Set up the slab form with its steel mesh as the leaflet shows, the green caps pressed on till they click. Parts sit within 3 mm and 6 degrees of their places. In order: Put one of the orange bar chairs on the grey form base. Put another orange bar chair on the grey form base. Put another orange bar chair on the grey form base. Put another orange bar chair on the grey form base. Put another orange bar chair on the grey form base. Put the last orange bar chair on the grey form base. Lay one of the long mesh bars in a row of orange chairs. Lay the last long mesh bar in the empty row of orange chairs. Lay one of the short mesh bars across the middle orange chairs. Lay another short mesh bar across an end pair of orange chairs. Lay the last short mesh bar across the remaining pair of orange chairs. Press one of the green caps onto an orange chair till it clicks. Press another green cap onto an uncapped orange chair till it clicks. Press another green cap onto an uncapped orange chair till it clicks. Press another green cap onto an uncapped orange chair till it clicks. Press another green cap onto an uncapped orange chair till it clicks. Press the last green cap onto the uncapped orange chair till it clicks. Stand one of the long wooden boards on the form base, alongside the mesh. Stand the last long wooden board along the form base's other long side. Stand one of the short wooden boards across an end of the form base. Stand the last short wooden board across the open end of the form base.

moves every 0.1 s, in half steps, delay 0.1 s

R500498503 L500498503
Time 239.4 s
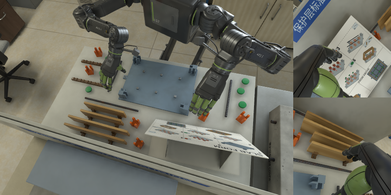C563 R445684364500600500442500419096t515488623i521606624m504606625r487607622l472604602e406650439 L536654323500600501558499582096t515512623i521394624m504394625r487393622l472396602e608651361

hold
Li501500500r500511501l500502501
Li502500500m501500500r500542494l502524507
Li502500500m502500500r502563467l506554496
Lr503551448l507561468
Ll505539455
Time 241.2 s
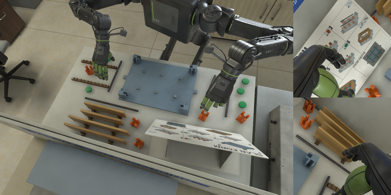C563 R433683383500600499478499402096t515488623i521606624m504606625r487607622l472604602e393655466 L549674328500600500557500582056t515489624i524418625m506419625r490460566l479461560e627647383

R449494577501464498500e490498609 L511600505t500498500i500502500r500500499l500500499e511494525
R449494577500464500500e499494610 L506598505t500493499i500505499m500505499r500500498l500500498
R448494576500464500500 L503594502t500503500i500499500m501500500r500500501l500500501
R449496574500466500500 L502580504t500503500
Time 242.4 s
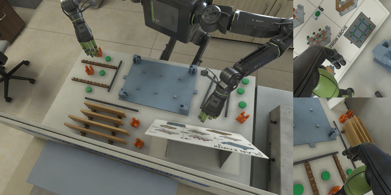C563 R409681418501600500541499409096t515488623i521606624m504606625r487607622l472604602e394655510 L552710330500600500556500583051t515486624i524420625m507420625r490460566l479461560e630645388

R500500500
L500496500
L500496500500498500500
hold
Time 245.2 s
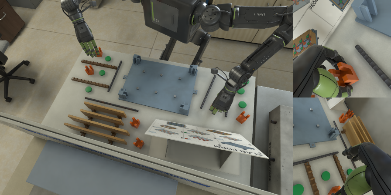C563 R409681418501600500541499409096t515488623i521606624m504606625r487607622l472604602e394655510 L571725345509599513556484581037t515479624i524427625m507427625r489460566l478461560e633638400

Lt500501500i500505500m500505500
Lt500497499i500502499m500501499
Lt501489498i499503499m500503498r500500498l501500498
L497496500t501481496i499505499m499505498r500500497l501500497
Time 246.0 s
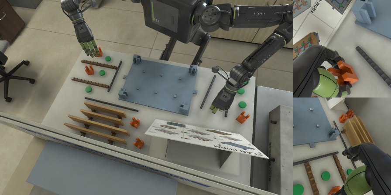C563 R409681418501600500541500409096t515488623i521606624m504606625r487607622l472604602e394655510 L570721345510599513559484579032t515476624i524429626m506430625r491460563l479461557e634637401

L432448520500538500500i499510498r499500497l500500498
L416458523500538500500
L408468525500538500500t501483496i499509498r500500497l500499498
L405476525502538501500
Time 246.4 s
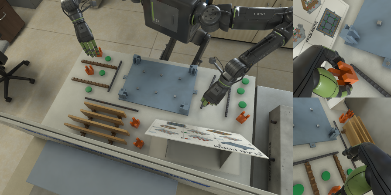C563 R409681418501600500541499409096t515488623i521606624m504606625r487607622l472604602e394655510 L557710349513599510577484561031t515477624i524431625m506430625r490460560l479461554e633640397

L404480527502536501500
L404484527500536500500r500499499l500499498
L404488527500536500500
L403490528502538501500
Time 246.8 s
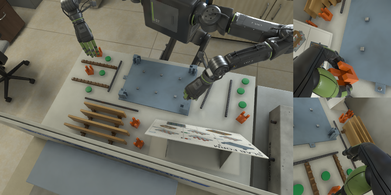C563 R409681418501600500541500409096t515488623i521606624m504606625r487607622l472604602e394655510 L537706354515599506591484538031t515477624i524431625m506430625r491460558l479460552e625649379

L403492528502538501500r499499499l500499499
L406496528500536500500e409546421
L404500530499536502500e400538430
L406502528499538502500r500498499e396532439
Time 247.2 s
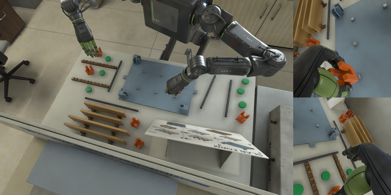C563 R409681418501600500541500409096t515488623i521606624m504606625r487607622l472604602e394655510 L517705360516599502598483511031t515477624i524431625m506430625r490459557l478458551e608660361

L406508528500538500500
L411512527500536500500
L435526522500530503500
L462540515500524503500
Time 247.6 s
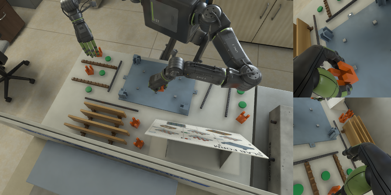C563 R409681418501600500541500409096t515488623i521606624m504606625r487607622l472604602e394655510 L496707366517599498597483484031t515477624i524431625m506430625r490457556l478458550e585667349

L486546505499514502500
L499544502
L503528500
hold
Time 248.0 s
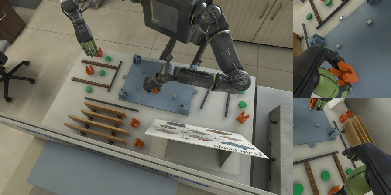C563 R409681418501600500541499409096t515488623i521606624m504606625r487607622l472604602e394655510 L491716367516599496595484472031t515477624i524431625m506430625r490457556l478458550e580673349

hold
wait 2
L503498502
hold
L503498502
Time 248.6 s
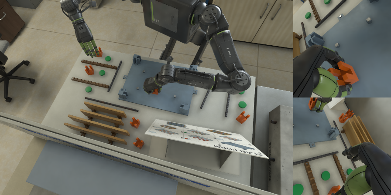C563 R409681418501600500541499409096t515488623i521606624m504606625r487607622l472604602e394655510 L491718367515599496595484473031t515477624i524431625m506430625r490457556l478458550e580673349

hold
hold
hold
L504502498505498504500
L507506497506498505500
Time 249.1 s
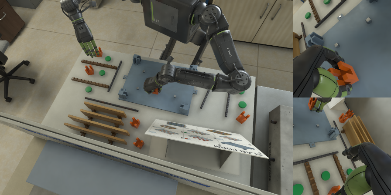C563 R409681418501600500541499409096t515488623i521606624m504606625r487607622l472604602e394655510 L491718367515599496595484473031t515477624i524431625m506430625r490457556l478458550e580673349

L506510499505498504500
L504512501
L502514501
L502514501
